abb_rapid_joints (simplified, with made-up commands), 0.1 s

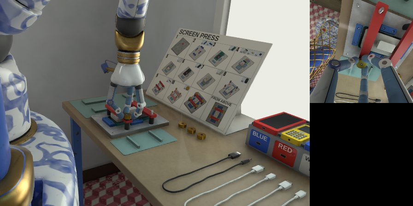R joints -71 -45 -118 128 -60 46 83, 253 -300 56, 0 0 -100, 4 -100 0, 17, tips 0 -16 146, 15 1 145, -9 16 145. Torso joints 526. Base. Camera -441 -117 359, 88 -33 -35, -33 -94 6
MoveAbsJ [-71.1,-45.3,-117.8,127.7,-60.5,46.0,82.8], v10, fine, tool0;
g_MoveTo 16.6;
Set_thumb [0.0,-15.6,145.5];
Set_index [14.7,0.9,144.9];
Set_middle [-9.5,16.0,145.2];
Set_torso [525.8];
Set_base [0.0,0.0,0.0];

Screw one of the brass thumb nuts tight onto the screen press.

MoveAbsJ [-71.0,-45.0,-118.1,127.6,-60.0,45.8,84.6], v20, fine, tool0;
g_MoveTo 26.7;
Set_thumb [2.0,13.1,126.8];
Set_index [-24.3,7.0,120.9];
Set_middle [10.0,-25.2,116.1];
Set_base [0.1,0.0,0.0];
